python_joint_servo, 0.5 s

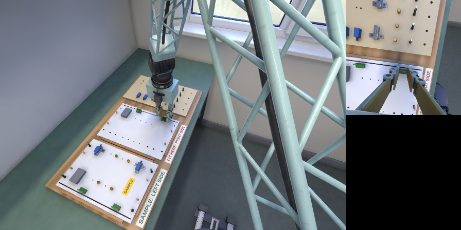R joints -44 42 114 -1 24 44, 540 484 60, 0 0 -100, 0 -100 0, 29. Torso joints 126. Camera 50 239 750, 59 24 -78, 38 -93 0
arm.servo_j([-0.761, 0.731, 1.984, -0.010, 0.425, 0.770])
arm.gripper.move(0.029)
torso.move(0.126)

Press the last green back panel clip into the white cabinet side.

arm.servo_j([-0.759, 0.731, 1.984, -0.002, 0.424, 0.761])
arm.gripper.move(0.044)
